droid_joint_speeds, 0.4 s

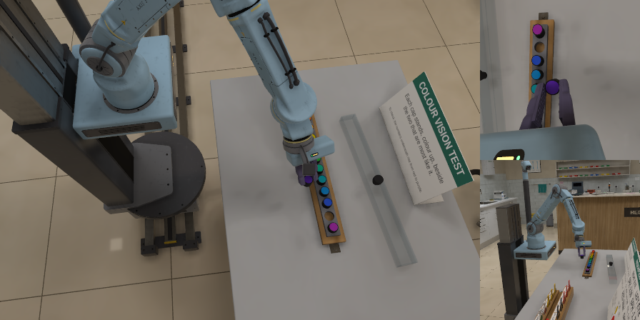R joints 21 38 -17 107 -61 20 -89, 497 -382 92, 13 -57 -81, -98 -22 0, 21. Torso joints 523. Base. Camera 320 -659 837, 4 42 -91, 99 -13 -2

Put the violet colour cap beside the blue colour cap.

[0.44, 0.36, 0.39, -0.70, 0.21, 0.31, -0.58, 1.00, 0.000, 0.000, 0.000, 0.000]
